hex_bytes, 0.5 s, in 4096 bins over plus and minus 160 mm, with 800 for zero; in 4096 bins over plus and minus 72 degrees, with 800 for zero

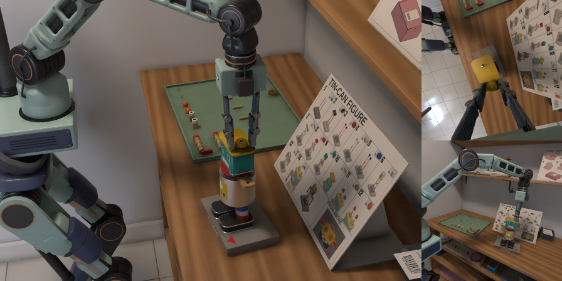R 39 743 1164, 0 100 0, 98 0 19, 35. Base. Camera 1012, -2 54 84, 100 4 0

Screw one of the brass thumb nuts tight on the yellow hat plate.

8008067FE8007F86DBE26800800800
